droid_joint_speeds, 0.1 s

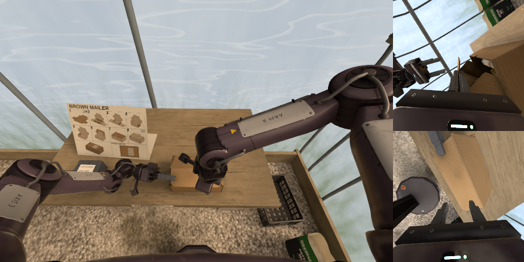R joints 97 17 -116 117 -68 -19 121, 385 -36 1042, 24 0 -97, 89 -39 22, 51. L joints 57 35 -133 57 62 63 -37, 423 101 973, -16 -98 -10, 57 -1 -82, 2. Torso joints 911. Base. Head 0 49. Camera 134 1 1618, 65 0 -76, 0 -100 0

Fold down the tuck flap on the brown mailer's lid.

[0.01, -0.30, -0.04, -0.02, -0.06, -0.24, -0.02, 0.54, 0.02, -0.05, -0.14, -0.05, 0.11, -0.13, -0.29, 1.00, 0.000, 0.000, 0.000, 0.00, 0.00, 0.00]
